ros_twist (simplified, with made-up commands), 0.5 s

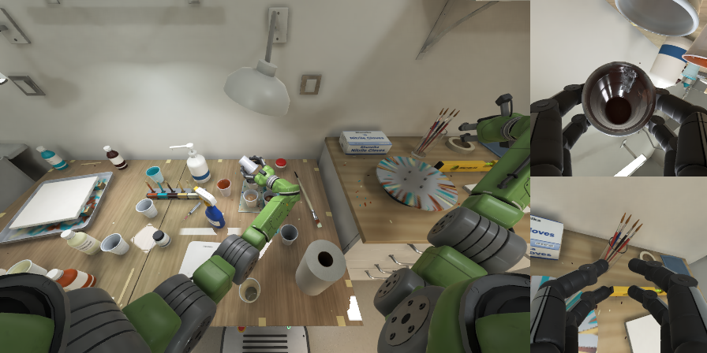R 626 -703 422, 79 -36 -50, -10 -88 47, 22, tips 18 -19 146, 18 19 146, -18 19 146, -18 -19 146. L 701 73 174, 73 67 -13, -66 66 -35, 46, tips 18 31 146, 18 -31 147, -18 -28 146, -18 28 147. Base. Head 0 48. Camera 113 -3 755, 67 0 -74, 0 -100 0

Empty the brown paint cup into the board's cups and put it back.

right_twist: {linear: {x: 0.000, y: 0.000, z: 0.000}, angular: {x: 0.00, y: 0.00, z: 0.00}}
right_gripper: {position: 0.021}
right_thumb: {thumb_x: 0.000, thumb_y: 0.000, thumb_z: 0.000}
right_index: {index_x: 0.000, index_y: 0.000, index_z: 0.000}
right_middle: {middle_x: 0.000, middle_y: 0.000, middle_z: 0.000}
right_ring: {ring_x: 0.000, ring_y: 0.000, ring_z: 0.000}
left_twist: {linear: {x: 0.011, y: 0.020, z: -0.029}, angular: {x: -0.40, y: 0.22, z: 0.00}}
left_gripper: {position: 0.031}
left_thumb: {thumb_x: 0.000, thumb_y: 0.000, thumb_z: 0.000}
left_index: {index_x: 0.000, index_y: 0.000, index_z: 0.000}
left_middle: {middle_x: 0.000, middle_y: 0.000, middle_z: 0.000}
left_ring: {ring_x: 0.000, ring_y: 0.000, ring_z: 0.000}
cmd_vel: {linear: {x: 0.000, y: 0.000}, angular: {z: 0.000}}
head: {pan: 0.00, tilt: 0.00}
